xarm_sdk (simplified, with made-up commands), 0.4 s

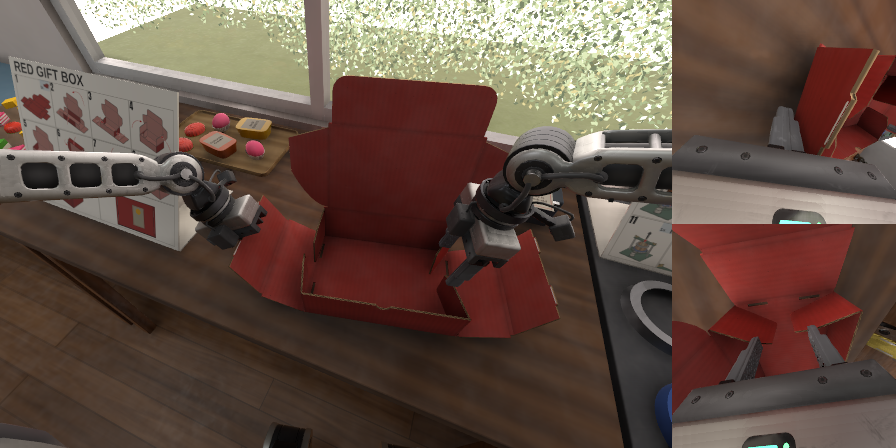R 415 -136 90, 0 17 -98, -100 -7 -1, 65. L 419 187 36, 0 -51 -86, -1 -86 51, 0. Base. Head 8 50. Camera 116 12 501, 64 9 -76, 14 -99 0
right.set_servo_cartesian([414.7, -136.5, 89.8, -179.1, 10.0, -85.8])
right.set_gripper_position(499)
left.set_servo_cartesian([419.0, 187.2, 35.9, 149.3, -0.2, -0.8])
left.set_gripper_position(0)
base.move(0.0, 0.0, 0.0)
head.move(8.3, 49.5)

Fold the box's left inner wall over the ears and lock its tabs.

right.set_servo_cartesian([413.9, -137.8, 83.0, -179.7, 10.0, -85.4])
right.set_gripper_position(500)
left.set_servo_cartesian([419.0, 177.3, 46.4, 147.9, -0.1, -0.8])
left.set_gripper_position(1)
